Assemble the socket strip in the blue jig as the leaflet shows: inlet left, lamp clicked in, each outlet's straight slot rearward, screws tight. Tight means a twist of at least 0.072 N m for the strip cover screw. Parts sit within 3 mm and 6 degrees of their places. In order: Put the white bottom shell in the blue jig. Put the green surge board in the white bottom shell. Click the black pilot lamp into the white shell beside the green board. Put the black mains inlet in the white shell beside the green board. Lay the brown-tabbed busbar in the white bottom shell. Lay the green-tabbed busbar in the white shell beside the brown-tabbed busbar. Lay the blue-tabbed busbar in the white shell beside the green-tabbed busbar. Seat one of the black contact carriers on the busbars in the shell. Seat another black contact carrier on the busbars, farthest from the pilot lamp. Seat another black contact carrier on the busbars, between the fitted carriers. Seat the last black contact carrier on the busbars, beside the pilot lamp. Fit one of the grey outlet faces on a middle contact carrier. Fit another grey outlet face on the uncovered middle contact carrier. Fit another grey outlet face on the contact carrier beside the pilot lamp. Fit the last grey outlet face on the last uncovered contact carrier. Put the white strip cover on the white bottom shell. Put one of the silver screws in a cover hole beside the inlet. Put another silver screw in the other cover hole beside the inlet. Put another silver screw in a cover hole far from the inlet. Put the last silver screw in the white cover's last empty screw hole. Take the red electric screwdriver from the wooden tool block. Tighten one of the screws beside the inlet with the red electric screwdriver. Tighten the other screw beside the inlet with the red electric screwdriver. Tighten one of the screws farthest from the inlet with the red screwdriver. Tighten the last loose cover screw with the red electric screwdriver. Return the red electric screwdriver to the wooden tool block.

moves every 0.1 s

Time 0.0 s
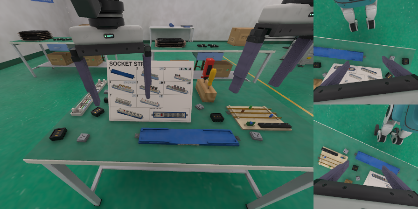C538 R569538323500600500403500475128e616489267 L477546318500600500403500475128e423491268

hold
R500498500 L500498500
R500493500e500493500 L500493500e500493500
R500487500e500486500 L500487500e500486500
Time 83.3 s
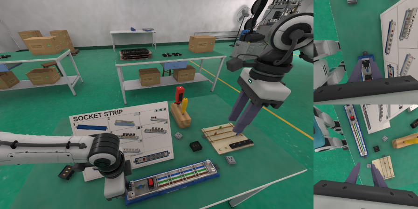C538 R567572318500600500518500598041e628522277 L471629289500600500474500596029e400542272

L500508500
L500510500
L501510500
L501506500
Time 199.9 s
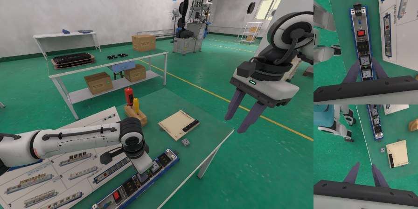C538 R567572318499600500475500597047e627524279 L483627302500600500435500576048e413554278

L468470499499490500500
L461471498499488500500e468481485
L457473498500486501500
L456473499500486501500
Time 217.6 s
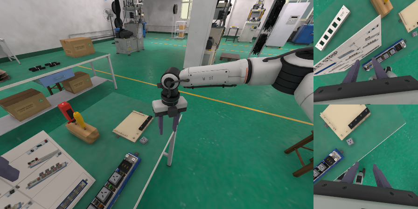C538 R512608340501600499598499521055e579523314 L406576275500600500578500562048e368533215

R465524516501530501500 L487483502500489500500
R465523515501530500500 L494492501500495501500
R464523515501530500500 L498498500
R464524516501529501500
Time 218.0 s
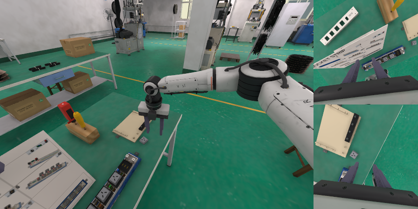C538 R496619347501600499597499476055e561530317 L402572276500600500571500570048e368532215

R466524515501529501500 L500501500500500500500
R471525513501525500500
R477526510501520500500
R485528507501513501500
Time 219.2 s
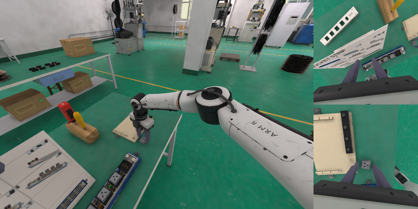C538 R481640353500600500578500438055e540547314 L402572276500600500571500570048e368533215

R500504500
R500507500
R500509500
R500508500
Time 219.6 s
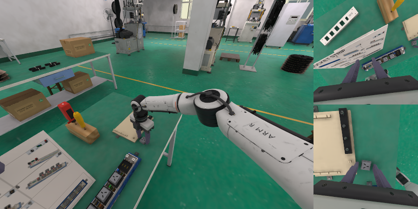C538 R481643353500600500578500438055e539548313 L402572276500600500571500570048e368533215

R500505500
R501503500
R501503500500500499500
hold
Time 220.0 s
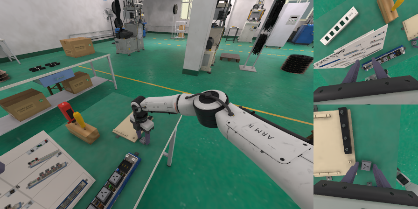C538 R481644353500600500578500438055e539549313 L402572276500600500571500570048e368533215

hold
R501503500500500500460
R501503500500500500460
R501502500500500499460
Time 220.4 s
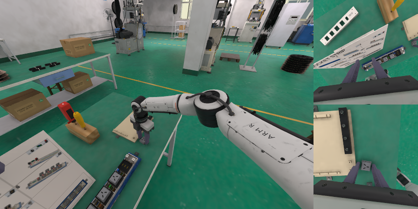C538 R482644353500600500578501438038e540549313 L402572276500600500571500570048e368533215

R501502499499500499460
R500501499500500500490
R500501500500500500490
R500501500500500500490
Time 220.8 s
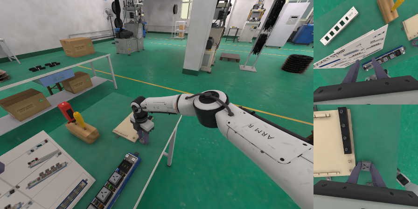C538 R481644353500600500578500438036e539549313 L402572276500600500571500570048e368533215

hold
hold
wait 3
R500497500
R500491500
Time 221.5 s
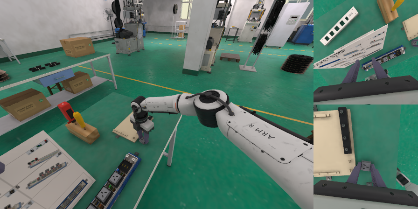C538 R481643353500600500578500438036e539549313 L402572276500600500571500570048e368533215

R500480500
R500470500
R499465498500496499500
R498466496499491499500
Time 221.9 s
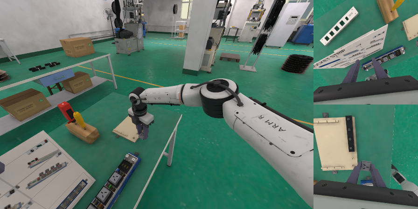C538 R481630352500600501581500441036e542542315 L402572276500600500571500570048e368533215

R497477493499483500500
R496489490500476500500
R495496488500472500500
R494498488500471500500e500496500
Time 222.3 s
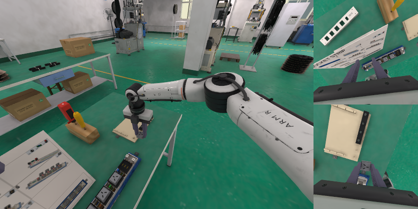C538 R479625348500600501597500474036e544537315 L402572276500600500571500570048e368532215

R494500488500470500500e498496499 Le500497499
R494501488500469500500
R495500488500470500500
R495501487499470500500
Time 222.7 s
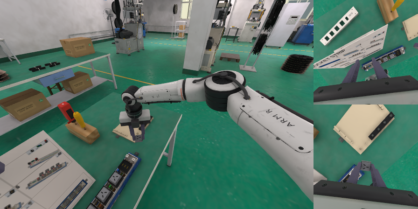C538 R477626342500600501598500520036e544536315 L402572276500600500571500570048e368532215

R494500487499470500500
R494500487500470500500
R494500487500469500500
R494500488500469500500
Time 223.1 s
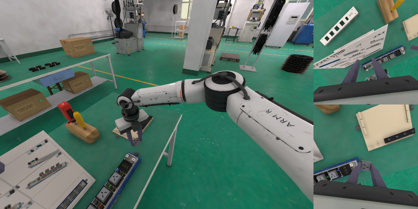C538 R474626337500600501578500563036e543536315 L402572276500600500571500570048e368532215

R494500488500470500500
R494500487500470500500
R494500487500469500500
R494500487500469500500
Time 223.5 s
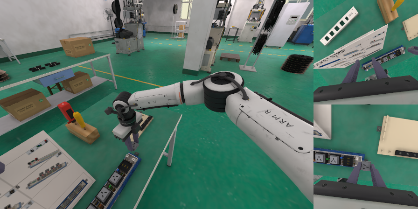C538 R472626331500600501541499591036e543537315 L402572276500600500571500570048e368532215

R494500488500470499500
R495500488500470499500
R495500487500470500500
R495500487500470500500
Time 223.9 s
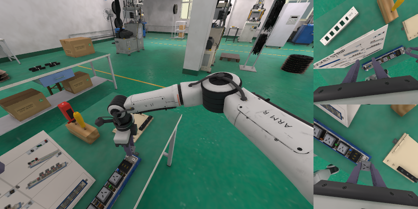C538 R470626326500600501496499600036e541537314 L402572276500600500571500570048e368532215

R494500487499469500500
R494500488499469500500
R494500488500470500500
R494500487500470500500
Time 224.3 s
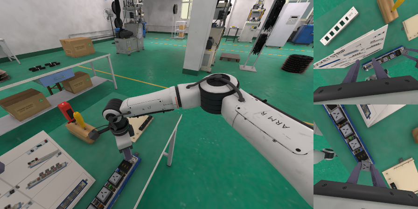C538 R467626321500600501456499590036e540538314 L402572276500600500571500570048e368532215

R494500487500470500500
R495501488500470500500
R495502488500471500500e495499499
R495505489500475500500e494500498
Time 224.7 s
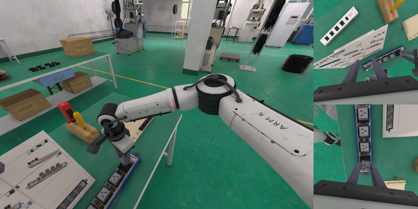C538 R465626315499600500418499558036e538538313 L402572276500600500571500570048e368532215

R497511493500482500500
R498516496500489500500
R499515498500495500500
R500511500
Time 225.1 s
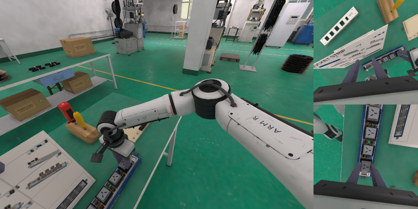C538 R464632313499600500411499545036e536541313 L402572276500600500571500570048e368532215

R500506500
hold
hold
hold
R500502500
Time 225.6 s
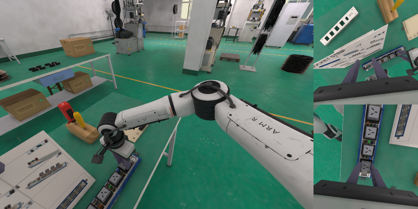C538 R464633313499600500411499545036e536542313 L402572276500600500571500570048e368532215

R500503500499499500500
R500504499
R500504499
R500504500
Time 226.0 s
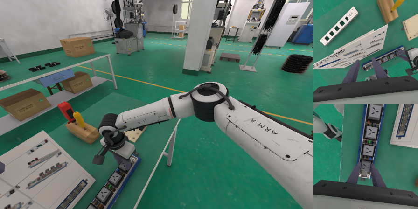C538 R464635313499600500410500544036e535543312 L402572276500600500571500570048e368532215

R500503500
R500502500
R500501500500500499500
hold
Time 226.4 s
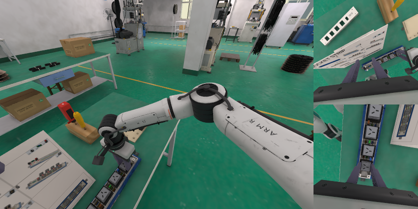C538 R464636313500600500410500544036e535543312 L402572276500600500571500570048e368532215

L500500500
R500501500500500501511
hold
R500501500500500500500
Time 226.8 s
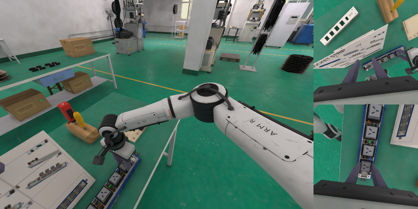C538 R464636313500600499410500544047e535543312 L402572276500600500571500570048e368532215

hold
hold
hold
R500495500 L495500505500495500528
R501490500 L488500510500489500500
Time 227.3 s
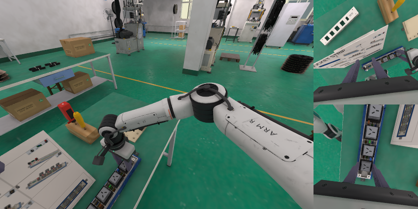C538 R464635313500600499410500544047e535543312 L401572277500600500569500572048e368532215

R507483501 L479501516500482500500
R514477501 L471502521500476500500
R526475502 L467502523500472500500
R536475502 L465501522500470500500
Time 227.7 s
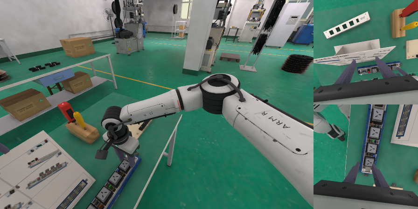C538 R471626313500600500410500544047e543537315 L390572285501600500541500591076e368532218

R542475502 L464501519500469501500
R544475501 L463503516501468501500
R545475501 L462507512501469501500
R545475502 L463512509500470501500e500499501
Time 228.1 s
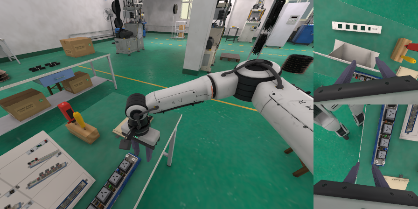C538 R489615314499600500410499545047e563529317 L374574292501600500495500600076e368533221

R545476502 L465521506500471501500
R545476502e544483490 L466529503501472501500
R545475502 L467538499501474501500
R545475502 L468541498500475501500
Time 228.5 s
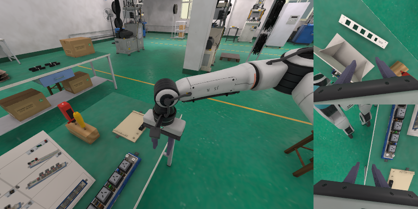C538 R509604315499600500410499544047e583522313 L359586293501600500454500589076e368535220

R545475502 L469542496500476501500
R545475502 L470542494501476501500
R545475502 L470542491501476501500
R545475502 L470541489501476500500
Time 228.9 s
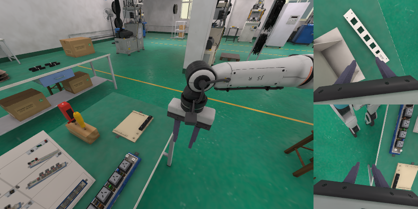C538 R528593316499600500410499544047e603520303 L345605290500600500425500566076e368539219

R545476502e535498472 L470541487500476500500
R546476502e533499471 L470541486500477501500
R546475502 L473540486500479501500
R545475502500500499500 L476538487501482501500
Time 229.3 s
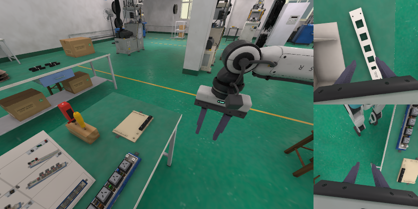C538 R548582317499600500410499544047e618521290 L333623284501600500407501536076e368544219

R543476502 L483535491501487501500
R540478502 L490532494500493501500
R531484502 L496524498500497500500
R520489502 L499515500e501502505
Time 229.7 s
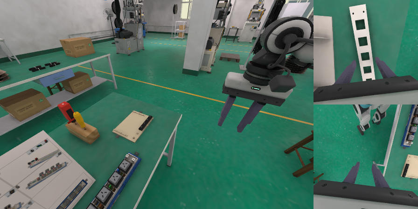C538 R564573318499600500410499544047e627525280 L328637281501600500403501523076e369549222

R510495501 L500507501
hold
hold
hold
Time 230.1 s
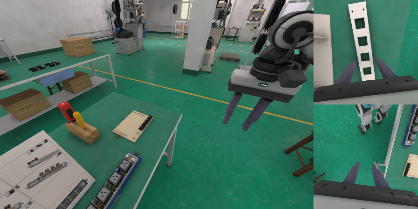C538 R567571318500600500410500544047e628525279 L328638281500600500403500523076e369548223

L500502499
L500505499500500501500
L500508499
L500510499
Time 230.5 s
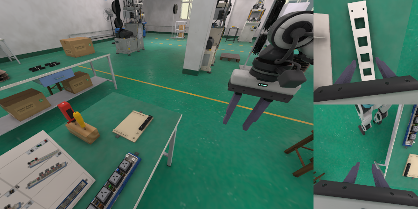C538 R567571318500600500410500544047e627525279 L328640281499600500403499523076e369549222

L500510500
L500508500
hold
hold
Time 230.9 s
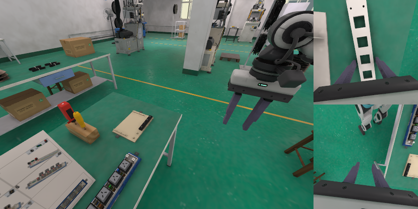C538 R567571318500600500410500544047e627525279 L328644280500600500403500523076e370550223

L500500501500500500460
L500500501500500500460
L500500500500501500460
L500500500500500500460
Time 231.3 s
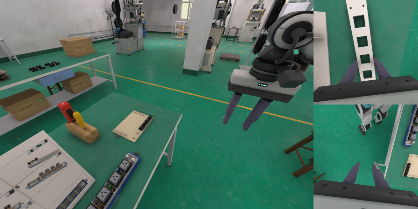C538 R567571318500600500410500544047e627525279 L328644281500600500403500524057e370551224

L500500500500500500490
L500500500500500500490
L500500500500500500490
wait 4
L500496500
L500490500
